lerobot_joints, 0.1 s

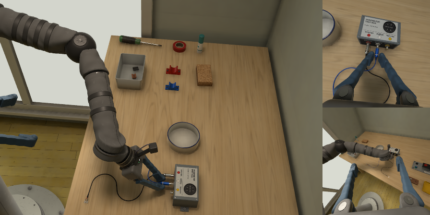R joints 68 52 -32 144 -127 90 12, 424 -86 423, 55 66 -50, 75 -66 -5, 124. L joints 80 11 -107 68 -154 73 68, 738 66 31, 61 13 -78, 21 -98 0, 15. Camera 871 -519 1103, -16 64 -75, 96 28 4
{"right_j1.pos": 68.3, "right_j2.pos": 52.5, "right_j3.pos": -32.5, "right_j4.pos": 143.6, "right_j5.pos": -127.1, "right_j6.pos": 89.8, "right_j7.pos": 12.3, "right_grip.pos": 100, "left_j1.pos": 80.1, "left_j2.pos": 11.3, "left_j3.pos": -106.5, "left_j4.pos": 68.1, "left_j5.pos": -154.3, "left_j6.pos": 73.1, "left_j7.pos": 68.1, "left_grip.pos": 12}

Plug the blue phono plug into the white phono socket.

{"right_j1.pos": 68.3, "right_j2.pos": 52.4, "right_j3.pos": -32.5, "right_j4.pos": 143.6, "right_j5.pos": -127.2, "right_j6.pos": 89.9, "right_j7.pos": 12.3, "right_grip.pos": 100, "left_j1.pos": 81.5, "left_j2.pos": 11.3, "left_j3.pos": -110.7, "left_j4.pos": 71.9, "left_j5.pos": -157.3, "left_j6.pos": 73.4, "left_j7.pos": 74.8, "left_grip.pos": 12}
